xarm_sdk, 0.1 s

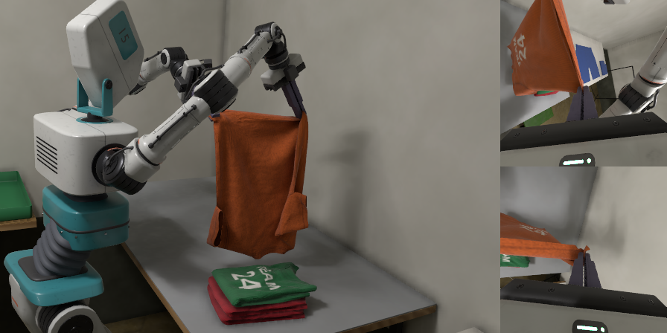R 581 -305 482, 52 -9 -85, 85 -1 53, 4. L 305 -248 479, 0 -86 -52, -17 -51 84, 3. Base. Camera -509 -1384 725, 62 74 -27, 78 -63 8
right.set_servo_cartesian([581.0, -304.6, 482.2, 148.2, 4.0, 87.1])
right.set_gripper_position(26)
left.set_servo_cartesian([305.3, -247.7, 478.7, 121.6, -8.6, -5.0])
left.set_gripper_position(17)
base.move(0.0, 0.0, 0.0)

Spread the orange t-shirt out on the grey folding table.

right.set_servo_cartesian([582.0, -302.0, 473.2, 148.7, 4.3, 87.6])
right.set_gripper_position(36)
left.set_servo_cartesian([305.3, -245.5, 470.8, 122.1, -8.3, -5.0])
left.set_gripper_position(1)
